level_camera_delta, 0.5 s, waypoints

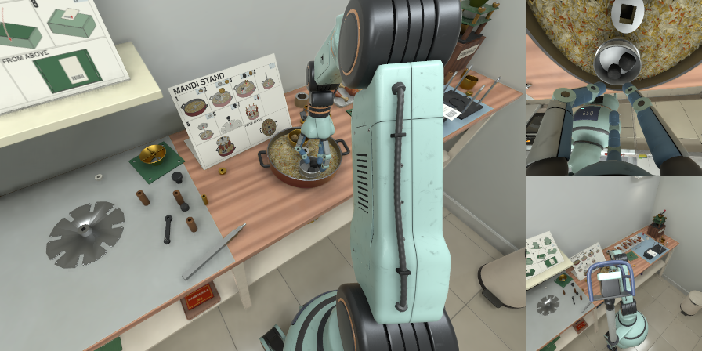R 163 567 506, 5 95 -30, 98 -10 -16, 43, tips 0 -22 146, 15 15 156, -39 22 147. Base. Head -32 52. Camera 670, 0 79 62, 100 0 0

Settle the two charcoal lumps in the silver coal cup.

R500502500500502500499t500500500i500500500m500500500 B500500500
